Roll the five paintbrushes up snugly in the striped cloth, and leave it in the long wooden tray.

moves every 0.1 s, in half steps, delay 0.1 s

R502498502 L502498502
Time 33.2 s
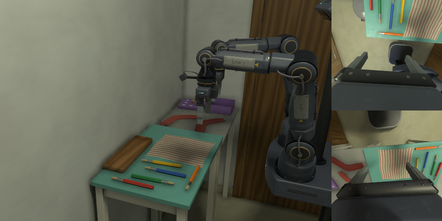C521 R558616600500600500464500407110e636555609 L535611524500600500536500593110e609555497

B503503500
B510512499
B520523497
B529533496
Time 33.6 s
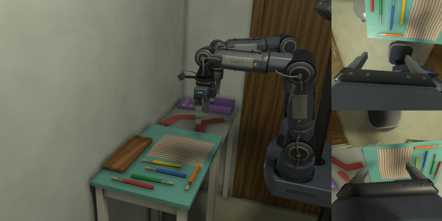C521 R555616599500600500464500407110e634555608 L532611523500600500536500593110e606555496

R497502496 B535540495
B537542495
L504498499 B537542495
B533538495
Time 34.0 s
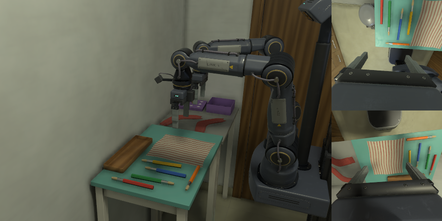C521 R534617589500600500463500407110e615555598 L509612513500600500537500593110e586555486

B529533496
B521523497
B510512499
hold
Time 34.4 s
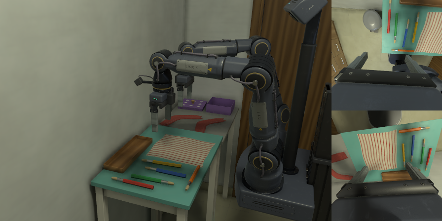C521 R520617583501600500462500408110e599554590 L494612507500600500538500592110e569555479

hold
hold
hold
hold
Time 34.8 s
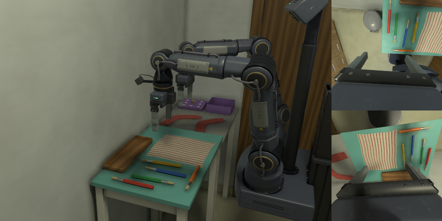C521 R520616583500600500462500408110e599554590 L495611507500600500538500592110e568555478

hold
hold
R500514524500486500460 L503516518500498500460
R495532550500472500460 L501538538500498500460
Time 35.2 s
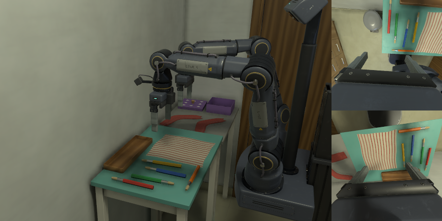C521 R520617583500600500463500407110e598555590 L495612507500600500538500592110e568555478

R492550577500458500460 L501558559500498500460
R491562593500446500500 L501572571500496500460
R491568603500440500460 L502580577500494502460
R489568604500440502460 L500580577500494502465
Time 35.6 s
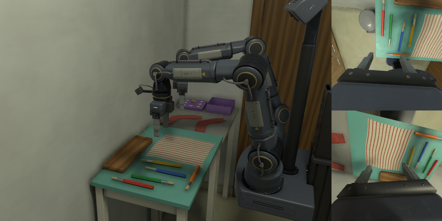C521 R518629601501600500497500400080e596556597 L494626520501600500536500593071e563556481

R489568604500440502460 L502582577
R488568602500440500460 L500582577500496500500
R489568604500438500467 L500582579500494500500
R489568604500438502500 L500582579
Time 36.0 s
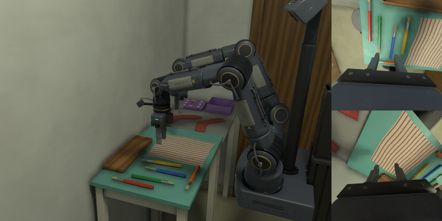C521 R515644623501600500541500409037e589560608 L494644537500600499532500595042e553558490

R489568604500438502500 L502580577502496502500
R489568604500438500500 L502582575502494502500
R488568602500440500500 L500578565
R491562593500444502500 L500570555500498502500
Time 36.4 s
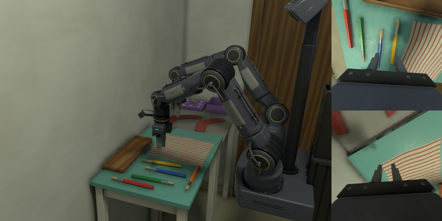C521 R512659646501600500578499437026e582569621 L494663554500600500529500596042e542564502

R493546571500458502500 L501558538
R495532548500470502500e480532524 L502550524
R498514523502484502500e487516508 L500528510
R501502506 L500508502
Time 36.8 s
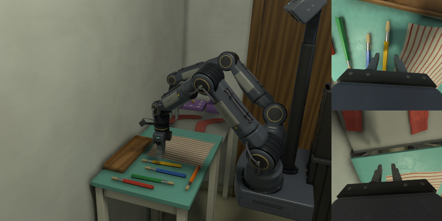C521 R511669660500600499592499462026e577578630 L494675562500600500528500596042e536570512

hold
hold
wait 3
R504498497 L502498498
hold
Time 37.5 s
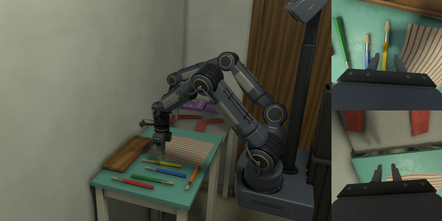C521 R511669660500600500593500462026e576579631 L494675562499600500528500596042e535570513

hold
hold
L504502497500500500490
L504506497
L501508496
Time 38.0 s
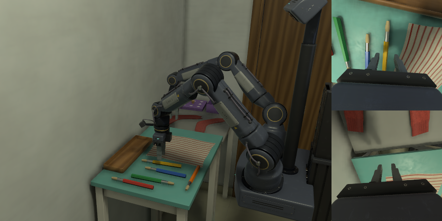C521 R511669660500600500593500462026e577578631 L494676562500600500528500596042e535570513

L501510496
L504510497
L504510497500498498500
L502510498
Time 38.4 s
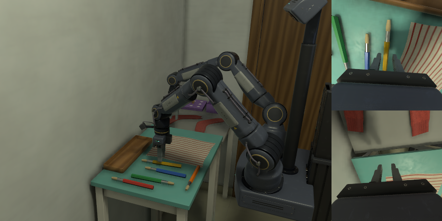C521 R511669660500600500593500462026e577578630 L494678561500600500528500596032e534571513

L502510498
L502510498
L502510498
L502510500
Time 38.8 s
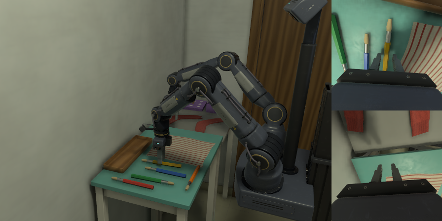C521 R511669660500600500593500462026e577578630 L494681561501600500527500596032e533572514

L502510500
L502508500
L502508498
L502510498
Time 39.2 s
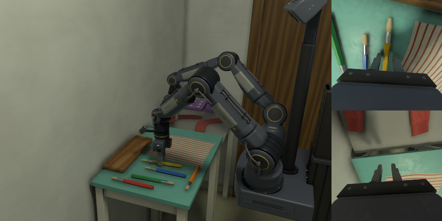C521 R511669660500600500593500462026e577578630 L494683561501600500527500596032e532573515

L500512498
L500510500
L502510500
L502498500
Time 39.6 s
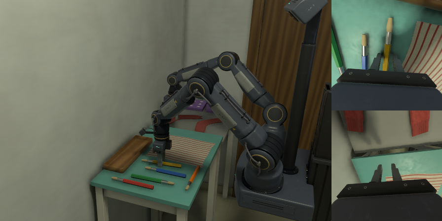C521 R511669660500600500593500462026e577578630 L494685561500600500527500596032e532574515

hold
hold
hold
hold
hold
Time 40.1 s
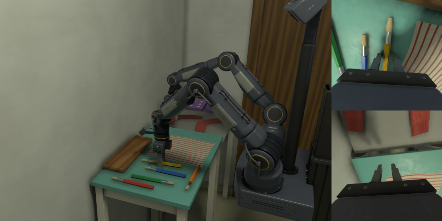C521 R511669660500600500593500462026e577578631 L494685561501600500527500596032e532574515

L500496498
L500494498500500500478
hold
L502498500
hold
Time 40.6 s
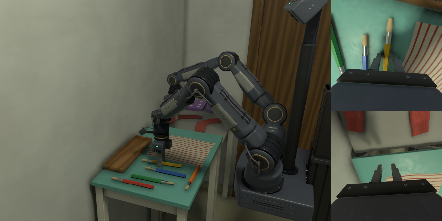C521 R511669660500600500593500462026e577578631 L494684561501600500527500596031e532574515

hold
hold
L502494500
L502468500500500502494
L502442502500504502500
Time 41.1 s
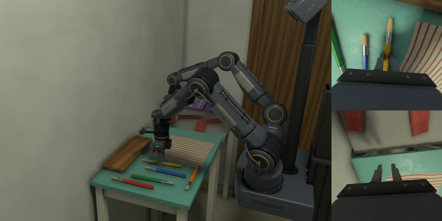C521 R511669660500600500593500462026e577578631 L494684561501600499527500596016e532574515

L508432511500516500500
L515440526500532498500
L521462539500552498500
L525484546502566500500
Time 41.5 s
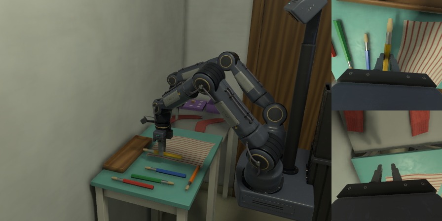C521 R511669660500600500593500462026e577578631 L496671564500600500539500592017e536569512

L528496550502572500500
L530498551500574500500
L530500553500572500500
L528500554502572502500
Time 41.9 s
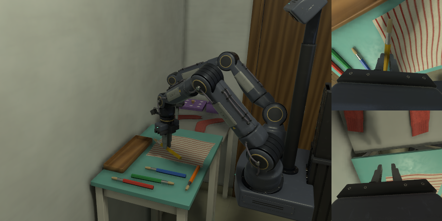C521 R511669660500600500593500462026e577578630 L501669574501600500580500560014e535571515

L528498552502572502500
L530498551500574500500
L528500552500574500500
L526504550502570500500
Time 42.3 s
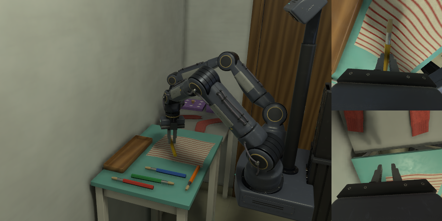C521 R511669660500600500593500462026e577578630 L507669586500600500600500509014e533575521

L527510548502558500500
L527520548500544500500
L524532542500524502500
L521538535
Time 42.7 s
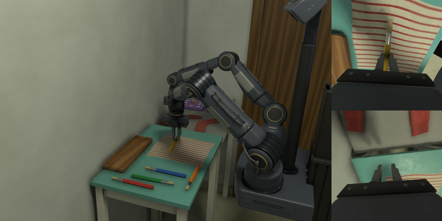C521 R511669660500600500593500462026e577578630 L513672597501600500594499466014e531580528

L512524518
hold
L500500498
L502500498
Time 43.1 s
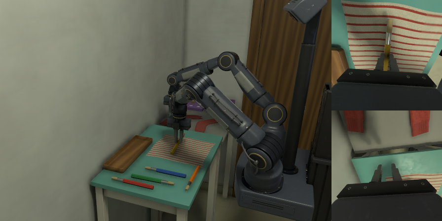C521 R511669660500600500593500462026e577578630 L516677602500600500593500462014e531583533

hold
hold
L502510498
L502524498
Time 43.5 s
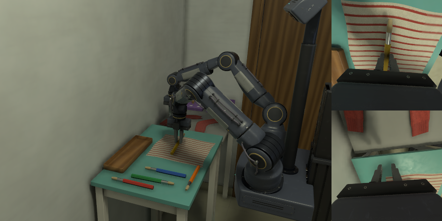C521 R511669660500600500593500462026e577578630 L516677602500600500593500463014e531583533

L501530496500502498500
L501526496500502498510
L502514498500500500508
hold
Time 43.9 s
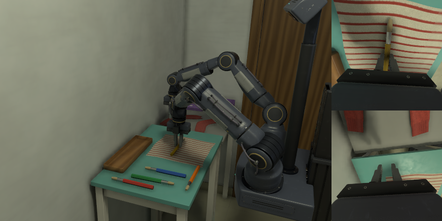C521 R511669660500600500593500462026e577578631 L516683602501600500592499462015e529586534

hold
L502492498
L502464498e500492490
L499436494500496500520
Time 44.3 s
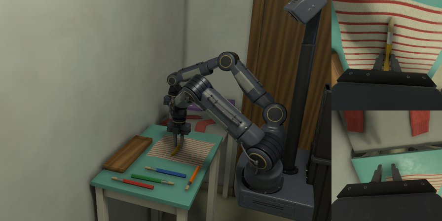C521 R511669660500600500593500462026e577578630 L516682602501600500593499462022e529586535

L493430475500478500500
L489444451500458500500
L480466426500440500500
L476488413500428500500
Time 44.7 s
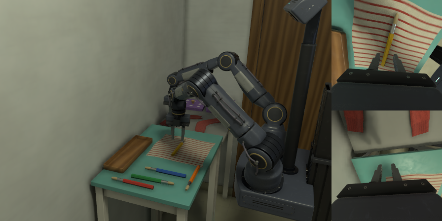C521 R511669660500600500593500462026e577578630 L514669595500600500599500483042e532579527

L475498407500422500500
L477500407500422500500
L477500407500422500500
L477498407500422500500
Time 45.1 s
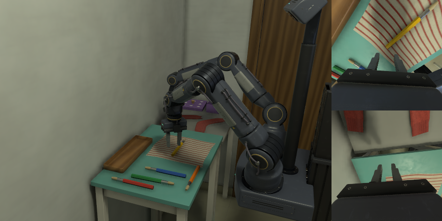C521 R511669660500600500593500462026e577578631 L508669575500600501592500540042e536570515

L475498407500420500500
L475500409498422498500
L478508417498432498500
L482516424500446500500
